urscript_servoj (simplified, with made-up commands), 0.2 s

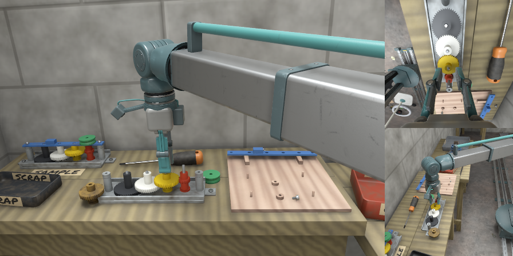R joints -40 94 208 208 0 -94 130, 725 555 71, 0 -1 -100, 100 0 0, 30. Torso joints 634. Base. Camera 104 440 381, 93 8 -35, 7 -100 -5
servoj([-0.6903, 1.6351, 0.208, 0.208, -0.0077, -1.6367, 2.2611])
rq_move(175)
set_torso([0.634])
set_base([0.000, 0.000, 0.0000])

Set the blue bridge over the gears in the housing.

servoj([-0.6525, 1.6671, 0.208, 0.208, -0.0076, -1.6689, 2.2320])
set_base([0.000, 0.000, -0.0001])
